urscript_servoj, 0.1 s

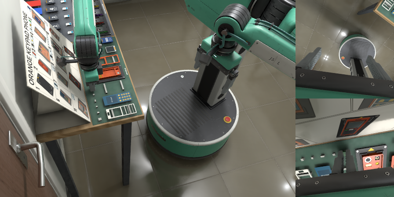R joints 84 23 -97 84 -94 79 -97, 639 -69 22, 1 2 -100, -36 -93 -2, 6. L joints 105 65 -84 133 109 -100 70, 398 270 252, 0 0 -100, 0 -100 0, 110. Torso joints 581. Base. Camera 928 568 893, -40 -43 -81, -79 61 7
servoj([1.4721, 0.3929, -1.7013, 1.4629, -1.6479, 1.3742, -1.6940]) # right
rq_move(240) # right
servoj([1.8387, 1.1298, -1.4632, 2.3154, 1.8938, -1.7456, 1.2207]) # left
rq_move(0) # left
set_torso([0.581])
set_base([0.000, 0.000, 0.0000])

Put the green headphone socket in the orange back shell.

servoj([1.4782, 0.3968, -1.6988, 1.4717, -1.6448, 1.3798, -1.6900]) # right
rq_move(238) # right
set_base([0.000, 0.000, 0.0002])
